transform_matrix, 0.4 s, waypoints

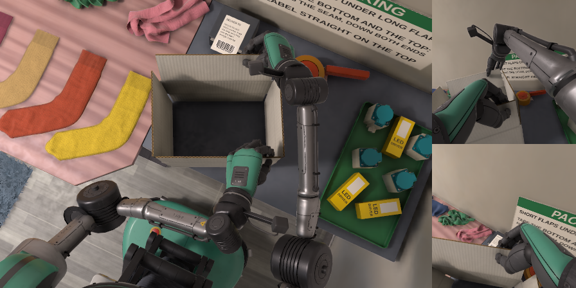R 661 28 318, -13 49 -86, 97 25 0, 1, tips 19 33 123, 26 49 124, 6 49 125, -12 49 121, -26 53 110. L 465 -105 323, 44 -32 -84, -84 -46 -27, 1, tips 15 -37 123, 22 -53 125, 4 -53 124, -13 -52 122, -27 -54 110. Base. Camera 352 -38 1199, 10 6 -99, 42 -91 -1
right matrix: -0.215 0.969 -0.125 0.661 0.833 0.249 0.494 0.028 0.509 0.002 -0.861 0.318; gripper: 0.001; thumb: 0.019 0.033 0.123; index: 0.026 0.049 0.124; middle: 0.006 0.049 0.125; ring: -0.012 0.049 0.121; little: -0.026 0.053 0.110
left matrix: 0.302 -0.844 0.444 0.465 -0.826 -0.464 -0.320 -0.105 0.476 -0.270 -0.837 0.323; gripper: 0.001; thumb: 0.015 -0.037 0.123; index: 0.022 -0.053 0.125; middle: 0.004 -0.053 0.124; ring: -0.013 -0.052 0.122; little: -0.027 -0.054 0.110
base: 0.000 0.000 0.000

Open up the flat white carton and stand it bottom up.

right matrix: -0.211 0.971 -0.117 0.660 0.840 0.241 0.487 0.028 0.501 0.005 -0.866 0.338; gripper: 0.019; thumb: 0.017 0.023 0.124; index: 0.027 0.062 0.125; middle: 0.006 0.062 0.125; ring: -0.012 0.061 0.121; little: -0.027 0.068 0.110
left matrix: 0.305 -0.841 0.446 0.465 -0.824 -0.468 -0.319 -0.105 0.478 -0.270 -0.836 0.345; gripper: 0.017; thumb: 0.015 -0.027 0.123; index: 0.022 -0.065 0.125; middle: 0.004 -0.064 0.124; ring: -0.013 -0.063 0.122; little: -0.028 -0.066 0.109
